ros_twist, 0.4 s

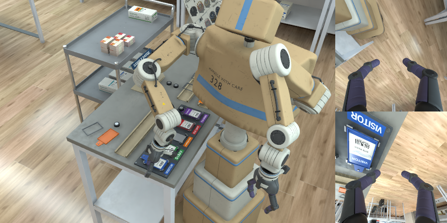R 416 -133 62, 22 -23 -95, 74 67 1, 48, tips 0 -33 146, 0 32 146. L 323 333 226, 0 0 -100, 22 98 0, 53, tips 0 35 146, 0 -35 147. Base. Camera 991 602 1204, -51 -55 -66, -73 69 0

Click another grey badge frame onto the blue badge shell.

right_twist: {linear: {x: 0.002, y: -0.051, z: 0.006}, angular: {x: 0.03, y: 0.04, z: 0.09}}
right_gripper: {position: 0.055}
right_thumb: {thumb_x: 0.000, thumb_y: -0.007, thumb_z: 0.000}
right_index: {index_x: 0.000, index_y: 0.009, index_z: 0.000}
left_twist: {linear: {x: 0.003, y: 0.002, z: -0.002}, angular: {x: 0.00, y: 0.00, z: 0.00}}
left_gripper: {position: 0.053}
left_thumb: {thumb_x: 0.000, thumb_y: 0.000, thumb_z: 0.000}
left_index: {index_x: 0.000, index_y: 0.000, index_z: 0.000}
cmd_vel: {linear: {x: 0.000, y: 0.000}, angular: {z: -0.002}}
